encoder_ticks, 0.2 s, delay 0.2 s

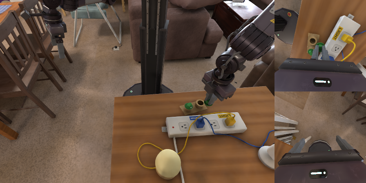R joints -28 4 13 136 19 -97 13, 327 -351 986, 19 -17 -97, -64 -77 0, 110. L joints 63 69 -103 104 -54 -18 69, 354 331 852, 0 -1 -100, 79 62 -1, 11. Torso joints 860. Base. Camera 798 171 1382, -61 -21 -77, -27 96 -5
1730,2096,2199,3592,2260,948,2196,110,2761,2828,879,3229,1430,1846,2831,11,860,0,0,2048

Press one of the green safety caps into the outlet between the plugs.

1730,2096,2199,3592,2260,949,2196,110,2713,2830,958,3208,1403,1851,3291,0,860,0,0,2048
